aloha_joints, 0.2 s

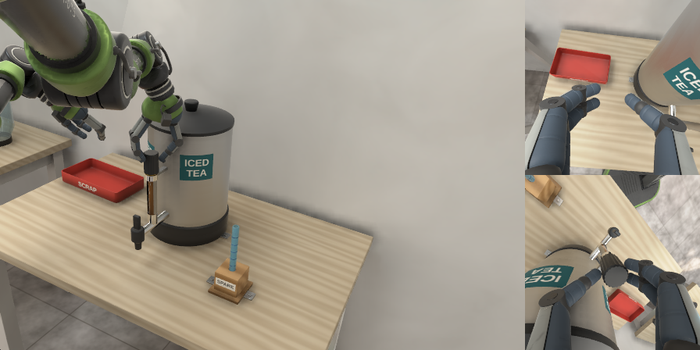R joints -54 49 39 -27 -79 -106, 484 297 281, -20 6 -98, -94 29 21, 33, tips 0 -25 145, 12 25 147, -12 25 146. L joints 57 -5 108 52 -94 54, 423 507 269, 54 27 -80, 44 -90 0, 34, tips 0 26 145, 12 -25 147, -12 -25 147. Torso joints 803. Base. Camera 60 -545 724, 60 65 -46, 76 -64 10
[0.990, -0.092, 1.892, 0.908, -1.641, 0.938, 0.27, 0.000, 0.026, 0.145, 0.012, -0.025, 0.147, -0.012, -0.025, 0.147, -0.941, 0.847, 0.688, -0.470, -1.384, -1.850, 0.26, 0.000, -0.025, 0.145, 0.012, 0.025, 0.147, -0.012, 0.025, 0.146, 0.803, 0.000, 0.000, 0.000]

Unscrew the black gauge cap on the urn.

[0.990, -0.092, 1.892, 0.908, -1.641, 0.938, 0.27, 0.000, 0.027, 0.145, 0.012, -0.025, 0.147, -0.012, -0.025, 0.147, -0.933, 0.888, 0.602, -0.462, -1.542, -1.440, 0.28, 0.000, -0.026, 0.145, 0.012, 0.026, 0.147, -0.012, 0.027, 0.146, 0.803, 0.000, 0.000, 0.000]
